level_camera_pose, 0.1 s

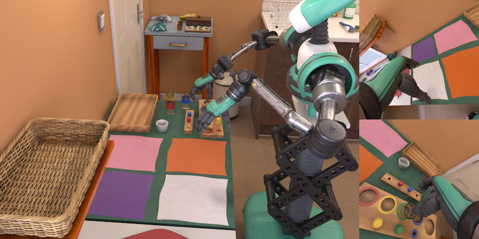R 112 885 1657, -1 100 0, -100 -1 10, 46, tips 15 16 124, 23 77 125, 6 77 125, -10 41 66, -21 39 59. L 133 747 1187, 0 100 0, 98 0 20, 96, tips 15 12 123, 21 -106 124, 4 -106 125, -13 -107 122, -28 -104 102. Base. Camera 1782, 0 52 86, 100 -1 0
R528721664499600500400499510046t500500500i500500500m500500500r500500500l500500500 L533687547500600500598500520096t500500500i500500500m500500500r500500500l500500500 B500500500

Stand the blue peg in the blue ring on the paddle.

R522721663499600500400499510038t500505500i500496500m500496500r500499500
